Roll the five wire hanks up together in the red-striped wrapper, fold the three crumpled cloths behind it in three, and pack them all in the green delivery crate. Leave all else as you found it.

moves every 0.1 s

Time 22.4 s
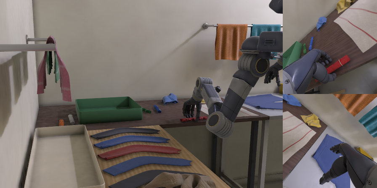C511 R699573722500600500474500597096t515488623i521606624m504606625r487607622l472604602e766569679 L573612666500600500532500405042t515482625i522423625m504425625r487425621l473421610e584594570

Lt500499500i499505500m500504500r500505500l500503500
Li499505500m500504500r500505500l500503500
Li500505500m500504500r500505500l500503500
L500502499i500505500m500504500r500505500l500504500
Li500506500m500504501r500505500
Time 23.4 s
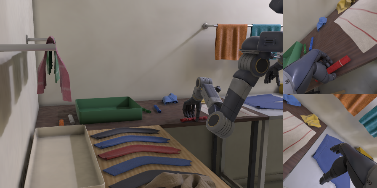C511 R699573722500600500474500597096t515488623i521606624m504606625r487607622l472604602e766569679 L573612666500600501532501405030t515481625i521433626m504439626r487440622l472431610e584594570

Li500508499m500506500r500505500l500506500
Lt500501500i500506500m500505500r500505500l500506500
Li500505500m500500499r500505500l500506500
Li500505500r500501500l500506500
Li500506500l500506500
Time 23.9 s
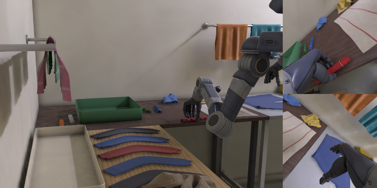C511 R699573722500600500474500597096t515488623i521606624m504606625r487607622l472604602e766569679 L573612666500600501532501405025t515482625i521442626m504442625r487445622l472442610e584594570

Li500507499l500506500
Lt500492499i500504498r500501500
Lt501484498i499507497m500502500r501502499
Lt502477495i499510496m500504499r501503499
Lt502476494i499513495m500504498
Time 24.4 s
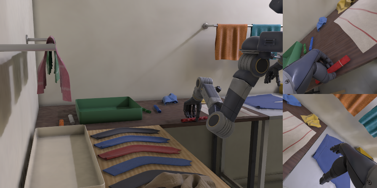C511 R699573721500600500474500597096t515488623i521606624m504606625r487607622l472604602e766569679 L573612666500600501532501405020t515478624i521443626m504443625r488445622l472447610e584594570

Lt502476494i499515495m500506498l501501500
Lt501477494i499514495r500504498
hold
hold
L501502499
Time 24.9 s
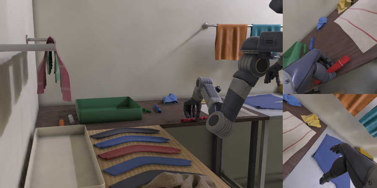C511 R699573721500600500474500597096t515488623i521606624m504606625r487607622l472604602e766569679 L573612666500600501532501405020t516478625i522443626m504444625r487446621l473448610e584594570

L501500499
L501498499
L501495500
L500492502
L501491503
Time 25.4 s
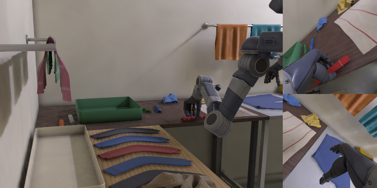C511 R699573721500600500474500597096t515488623i521606624m504606625r487607622l472604602e766569679 L573610667500600500532500405020t516479625i522443626m504444625r487446621l473448610e582593572

L505490505
L510489509
L516489513500501500500e486494518
L520489517e485493523
L524488521501501500500e486493529
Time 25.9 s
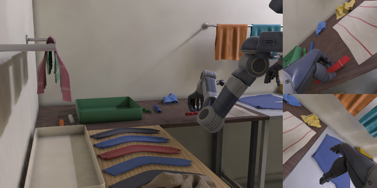C511 R699573721500600500474500597096t515488623i521606624m504606625r487607622l472604602e766569679 L579605673500600500531500405020t516479625i522443626m504444625r487446621l473448610e576591580

L527488523501502500500
L529490524t500476494i498514495r501502499
L530493526500501500500
L532496527500501500500
L532498528e499491539
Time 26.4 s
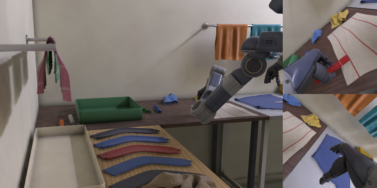C511 R699573722500600500474500597096t515488623i521606624m504606625r487607622l472604602e766569679 L597601689500600500528500404020t515478625i520443626m504444625r488446621l473448610e572587600

L533499528501501500500e502490539
L533500528e506490538
L533500528501501500500e509491538
L533500529e512490537
L533501528500501500500e515490535
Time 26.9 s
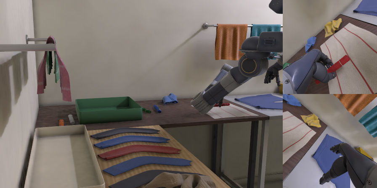C511 R699573722500600500474500597096t515488623i521606624m504606625r487607622l472604602e766569679 L615601705500600500527500404020t515478625i520443626m504444625r488446621l473448610e575581622

L532502527500501500500e516490532
L529504523501501500500e516492527
L525506519501501500500
L518507513t499477494i500515494m500506497r500501500
L513508507
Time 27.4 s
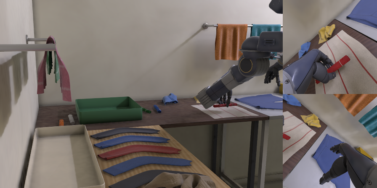C511 R699573722500600500474500597096t515488623i521606624m504606625r487607622l472604602e766569679 L628604716499600500526500403020t515478625i521444626m504444625r488445622l473448610e583577635

L508507503
L505505500t501476494i498513495m501506497r500503499
L501502499
hold
hold
hold
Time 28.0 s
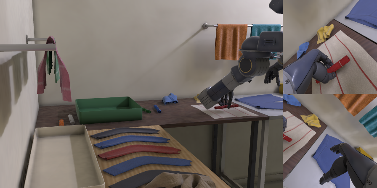C511 R699573722500600500474500597096t515488623i521606624m504606625r487607622l472604602e766569679 L630606717500600500526500403020t514479625i520444626m504444625r487445622l473448610e585578636

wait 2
L500500499
L500502499
L500503500
L500504501
L500505501
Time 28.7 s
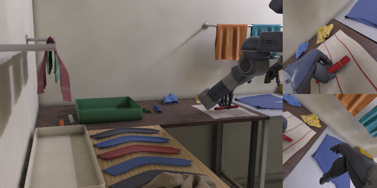C511 R699573722500600500474500597096t515488623i521606624m504606625r487607622l472604602e766569679 L630608718500600500526500403020t514479625i520444626m504444625r487445622l473448610e586579636

L499506501
L499506501
L500505501
L500503500
L499502499
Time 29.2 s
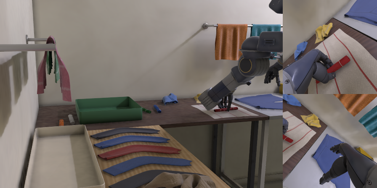C511 R699573722500600500474500597096t515488623i521606624m504606625r487607622l472604602e766569679 L630611719500600500526500403020t514479625i520444626m504444625r487445622l473448610e586580635

hold
L500499499
hold
hold
Lt502482496i500510497m500505498r500502499
Lt500494499i500503499m500502499r500501500
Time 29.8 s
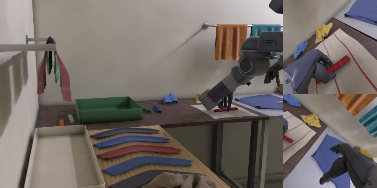C511 R699573722500600500474500597096t515488623i521606624m504606625r487607622l472604602e766569679 L630611719500600500526500403020t515479625i520443626m504444625r487445622l473448610e586580635

Lt500501500i500499500m500499500r500499500l500499500
Lt499502500i499498500m500498500r500497500l500497500
Lt500503500i500497500m500496500r500496500l500496500
Lt500504500i500496500m500496500r500495500l500495500
Lt500507499i500484499m500486500r500485500l500483500
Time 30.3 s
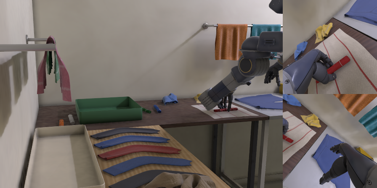C511 R699573722500600500474500597096t515488623i521606624m504606625r487607622l472604602e766569679 L630611719500600500526500403030t514484625i520438626m504439625r487440622l473442610e586580635

Lt501507499i500482499m500485500r500481500l500478500
L499500499t501501500i501487499m500487500
Lt501497500l500490499
Lt500496500m500497500
hold
hold
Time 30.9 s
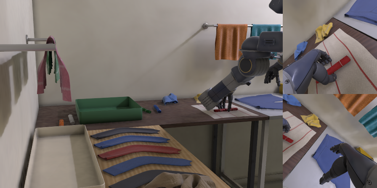C511 R699573722500600500474500597096t515488623i521606624m504606625r487607622l472604602e766569679 L630611719500600500526500403047t515484624i521423625m504423625r487422622l472420609e586580635

hold
L500497499
L500493499
L500488499
L500485499500501500500
L499481501500503500500e495489506
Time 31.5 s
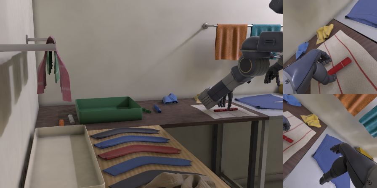C511 R699573722500600500474500597096t515488623i521606624m504606625r487607622l472604602e766569679 L630607719500600500525500403046t515484624i521423625m504423625r487422622l472420609e586578636

L498479502500506500500e493487507
L497478504500509500500
L497479506500511499500
L496481507500511500500
L496484506500511500500
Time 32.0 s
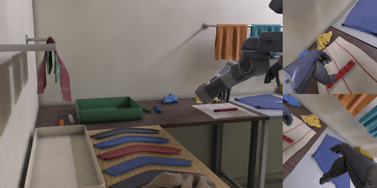C511 R699573722500600500474500597096t515488623i521606624m504606625r487607622l472604602e766569679 L628596722500600500509500400046t515484624i521423625m504423625r487422622l472420609e582572639

L497488504500509500500
L498492502500505500500
hold
hold
hold
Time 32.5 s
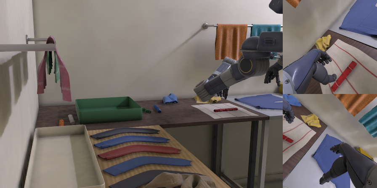C511 R699573722500600500474500597096t515488623i521606624m504606625r487607622l472604602e766569679 L628593723500600500500500400046t515484624i521423625m504423625r487422622l472420609e581570640

B501503498
B506511491
B513522480
L496500499500501499500 B520532470
B525541462
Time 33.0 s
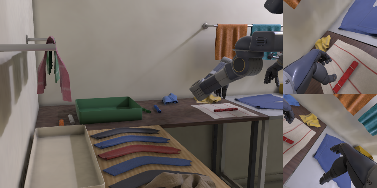C511 R697573720499600500479500598096t515488623i521606624m504606625r487607622l472604602e760569674 L625593725500600500494500400046t515484624i521423625m504423625r487422622l472420609e573570644

B529548457
B531552453
B532553451
B532552452
B529548456
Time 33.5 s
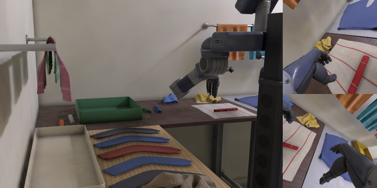C511 R684573714500600500497500600096t515488623i521606624m504606625r487607622l472604602e739569658 L614593732500600500476500403046t515484624i521423625m504423625r487422622l472420609e550570662

B525542461
B520534469
B514524478
B507512488
hold
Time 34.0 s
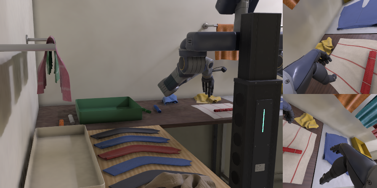C511 R676572712500600500507500600096t515488623i521606624m504606625r487607622l472604602e726569650 L609593738501600500466500406046t515484624i521423625m504423625r487422622l472420609e538570674

hold
hold
hold
hold
hold
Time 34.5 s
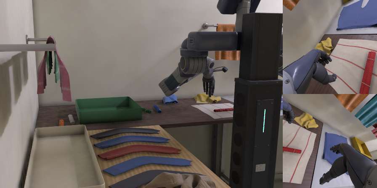C511 R677573712500600500507500600096t515488623i521606624m504606625r487607622l472604602e726569650 L610593737500600500466500406046t515484624i521423625m504423625r487422622l472420609e538570674

hold
hold
hold
hold
L494499498500502500500t500502500i500498500m500498500r500498500l500498500
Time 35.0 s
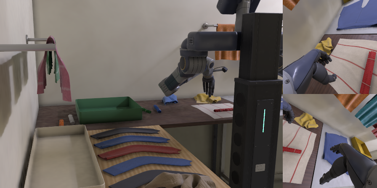C511 R677573712500600500507500600096t515488623i521606624m504606625r487607622l472604602e726569650 L610593737500600500466500406047t515484624i521423625m504423625r487422622l472420609e538570674

L488499496500504500500
L479498494500508500500
L471498493500511500500
L464497492500514500500
L458497490500516500500
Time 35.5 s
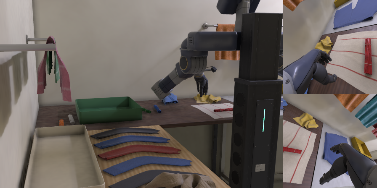C511 R677573712500600500507500600096t515488623i521606624m504606625r487607622l472604602e726569650 L595592734500600500448500414050t515486624i521421625m504421625r487420622l472418609e528572667

L456498489500517500500e470503478
L456498489500518500500
L455497490500518500500
L455497490499518500500
L456499490499517500500
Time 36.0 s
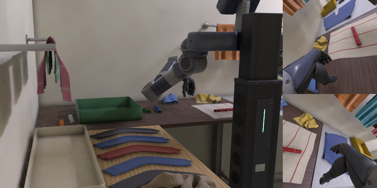C511 R677573712500600500507500600096t515488623i521606624m504606625r487607622l472604602e726569650 L571591729500600500423500436050t515486624i521421625m504421625r487420622l472418609e515574656

L456500490500517500500
L457502491500517500500
L457504492500516500500e488493491
L458508493500516501500e489492493
L458511494500515501500e491493496
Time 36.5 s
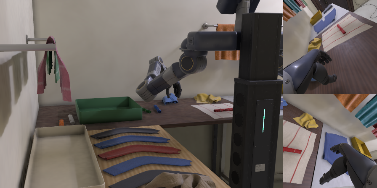C511 R677573712500600500507500600096t515488623i521606624m504606625r487607622l472604602e726569650 L550593725500600500409500459050t515486624i521421625m504421625r487420622l472418609e508572649

L459512495499515500500e493493498
L460512495499514500500e494491500
L465510495500512500500
L471509496500510500500
L479506497500508501500
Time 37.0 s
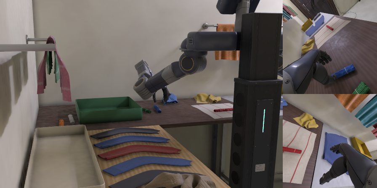C511 R677573712500600500507500600096t515488623i521606624m504606625r487607622l472604602e726569650 L529600723501600500401501483050t515486624i521421625m504421625r487420622l472418609e505568649

L487503498500505501500
L494501499
L499500499500501500500
hold
hold
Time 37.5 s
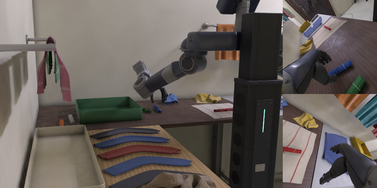C511 R677573712500600500507500600096t515488623i521606624m504606625r487607622l472604602e726569650 L526600722501600500401500487050t515486624i521421625m504421625r487420622l472418609e505567649

L500502499t500496500i500504500m500504500r500504500l500504500
L499504499t500494500i500503500m500501500
L499508500t500497500i500503500m500503500
L499512500t500495500i500503500
L499515500t501488498i500507499m500504499
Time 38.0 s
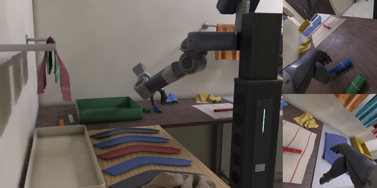C511 R677573712500600500507500600096t515488623i521606624m504606625r487607622l472604602e726569650 L526605723500600500401500487040t515480624i521426625m504424625r487424622l472422609e505568649

L499517501t500501500i500499500m500501500
L499516501i500498500
L499513500
L499509499i500499500
L499506499
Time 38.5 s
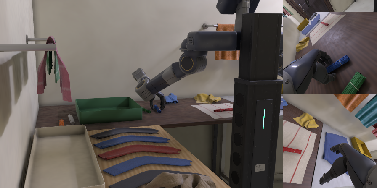C511 R677573712500600500507500600096t515488623i521606624m504606625r487607622l472604602e726569650 L525612723500600500401500486042t515482624i521425625m504425625r487424622l472422609e507571649

hold
hold
hold
Lt500496500i500504500m500504500r500505500l500505500
Lt500495500
Li500505500m500505500r500506500l500505500
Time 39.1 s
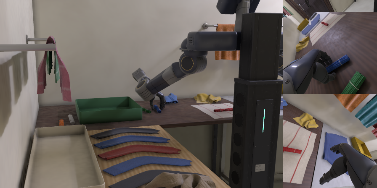C511 R677573712500600500507500600096t515488623i521606624m504606625r487607622l472604602e726569650 L525612723500600500401500486036t515479624i521428625m504429625r487429622l472427609e507571649

L500501499t500496500i500505500m500505500r500506500l500505500
Lt500496500i500505500m500505500r500506500l500505500
Lt500496500i500505500m500505500r500506500l500505500
Lt500495500i500505500m500505500r500506500l500505500
Lt500495500i500505500m500505500r500506500l500505500
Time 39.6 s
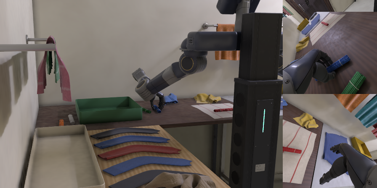C511 R677573712500600500507500600096t515488623i521606624m504606625r487607622l472604602e726569650 L525612723500600500401500486026t515476625i521434626m504436625r487438622l472434609e507571649

Lt500494500i500505500m500505500r500506500l500505500
Lt500499500i500506500m500505500r500501499l500505500
Li500506500m500499500l500505500
Lt500493498i500502499m500501499r501502499
Lt500484497i499505498m500503499r501501500
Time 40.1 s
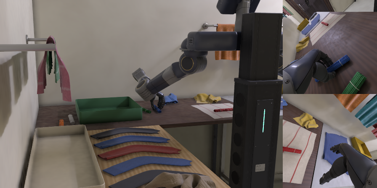C511 R677573712500600500507500600096t515488623i521606624m504606625r487607622l472604602e726569650 L525612723500600500401500486022t515475625i521438626m504438625r488440621l472441609e507571649

Lt501477494i499508497m500506498
Lt502476493i499511496r500502499
Li500512496m500507497r500503499l501501500
hold
Ll500501500
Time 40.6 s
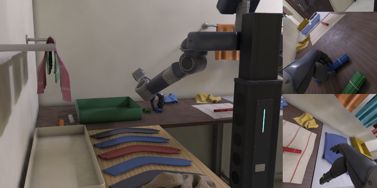C511 R677573712500600500507500600096t515488623i521606624m504606625r487607622l472604602e726569650 L525612723500600500401500486020t516473625i521438625m503439625r488441621l473442609e507571649

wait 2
L500500498
L500498498
L501495498
L502491499t500478493
L504487499500498500500e496495499
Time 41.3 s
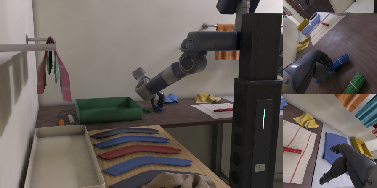C511 R677573712500600500507500600096t515488623i521606624m504606625r487607622l472604602e726569650 L526610723500600500401500486020t516473625i521438626m503439625r488441621l472443609e507570649

L508484498500496500500
L513482497501493500500
L519480497501490500500
L525480496500486500500
L529481496500484500500
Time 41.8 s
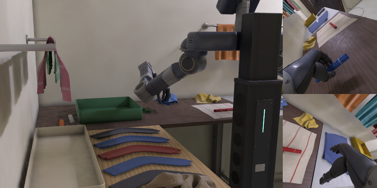C511 R677573712500600500507500600096t515488623i521606624m504606625r487607622l472604602e726569650 L536600722500600500405500468020t516473625i521438626m503439625r488441621l472443609e506572646

L532484497500483500500
L533487498500483500500
L535492498500483500500e505508497
L536496498500482500500t499478493m501507497e506508498
L537498498501482499500e508510500
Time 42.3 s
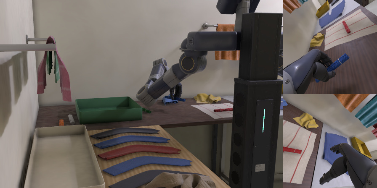C511 R677573712500600500507500600096t515488623i521606624m504606625r487607622l472604602e726569650 L555595721500600500421500439020t516473625i521438625m504439625r488441621l472443609e508577643

L538499499501482499500
L538499499500482500500
L537499499500483500500
L537499498500483499500
L537499498500482499500
